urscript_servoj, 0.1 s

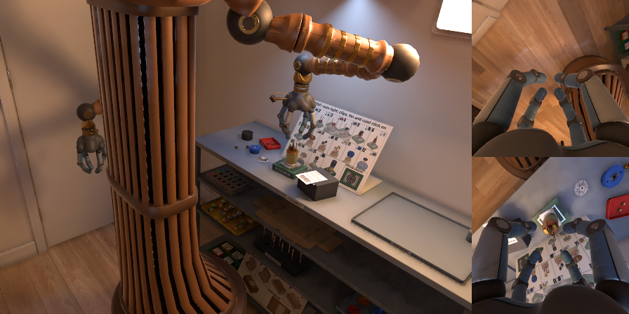R joints 45 80 -112 126 69 -79 76, 493 -127 990, 0 0 -100, 99 16 0, 78, tips 0 -51 179, 47 0 178, 0 47 179, -47 0 178. L joints 44 44 127 102 -35 -76 20, -115 559 702, 0 0 -100, 99 17 0, 30, tips 0 25 179, 24 0 179, 0 -25 179, -25 0 179. Torso joints 484. Base. Camera -652 -1023 1589, 60 66 -45, 76 -65 5
servoj([0.7872, 1.3946, -1.9516, 2.1974, 1.1975, -1.3796, 1.3232]) # right
rq_move(153) # right
set_thumb([0.000, -0.051, 0.179]) # right
set_index([0.047, 0.000, 0.178]) # right
set_middle([0.000, 0.047, 0.179]) # right
set_ring([-0.047, 0.000, 0.178]) # right
servoj([0.7733, 0.7594, 2.2092, 1.7809, -0.6066, -1.3191, 0.3460]) # left
rq_move(216) # left
set_thumb([0.000, 0.025, 0.179]) # left
set_index([0.024, 0.000, 0.179]) # left
set_middle([0.000, -0.025, 0.179]) # left
set_ring([-0.025, 0.000, 0.179]) # left
set_torso([0.484])
set_base([0.000, 0.000, 0.0000])

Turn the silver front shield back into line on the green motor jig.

rq_move(158) # right
set_thumb([0.000, -0.050, 0.179]) # right
set_index([0.046, 0.000, 0.178]) # right
set_middle([0.000, 0.045, 0.179]) # right
set_ring([-0.046, 0.000, 0.178]) # right
set_index([0.025, 0.000, 0.179]) # left
set_middle([0.000, -0.024, 0.179]) # left
set_ring([-0.024, 0.000, 0.179]) # left
set_base([0.000, 0.000, 0.0001])
